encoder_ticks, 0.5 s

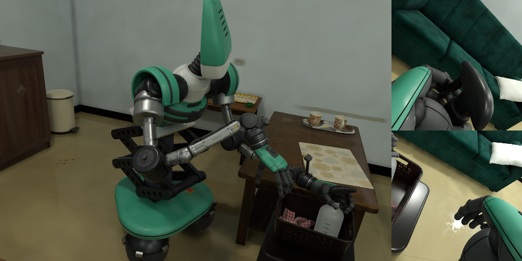R joints 74 36 -35 113 36 -93 37, 641 -147 685, 0 0 -100, 99 10 0, 73, tips 15 3 124, 21 91 125, 4 91 125, -12 91 122, -28 92 108. L joints 50 -5 -3 70 4 -8 75, 816 107 570, 72 -67 -18, -69 -73 -1, 38, tips 15 -17 124, 21 -74 125, 4 -68 124, -12 -67 121, -28 -71 110. Torso joints 13. Base. Camera 955 -939 1183, -58 72 -38, 76 65 8
2885,2458,1648,3335,2459,989,2470,73,15,3,124,21,91,125,4,91,125,-12,91,122,-28,92,108,2612,1986,2015,2845,2094,1957,2901,38,15,-17,124,21,-74,125,4,-68,124,-12,-67,121,-28,-71,110,13,0,0,2048

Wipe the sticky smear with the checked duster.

2885,2458,1648,3335,2459,989,2470,73,15,3,124,21,91,125,4,91,125,-12,91,122,-28,92,108,2613,1986,2015,2845,2094,1956,2902,22,15,-24,123,21,-68,125,4,-64,124,-12,-66,121,-28,-69,109,13,0,0,2048
